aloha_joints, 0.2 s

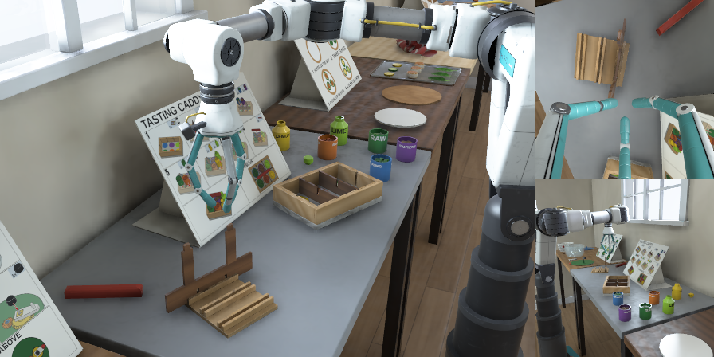R joints 96 3 -94 63 -83 90 -63, 559 133 164, -1 0 -100, 54 -84 0, 26, tips 0 -19 199, 16 10 199, -17 10 199. Torso joints 393. Base. Camera 321 1087 693, 14 -89 -44, -99 -16 0
[1.684, 0.051, -1.635, 1.102, -1.456, 1.568, -1.097, 0.15, 0.000, -0.019, 0.199, 0.016, 0.010, 0.199, -0.017, 0.010, 0.199, 0.393, 0.000, 0.000, 0.000]

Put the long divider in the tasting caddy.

[1.621, -0.101, -1.658, 0.892, -1.492, 1.522, -1.363, 0.15, 0.000, -0.019, 0.199, 0.017, 0.010, 0.199, -0.017, 0.010, 0.199, 0.393, 0.000, 0.000, 0.000]
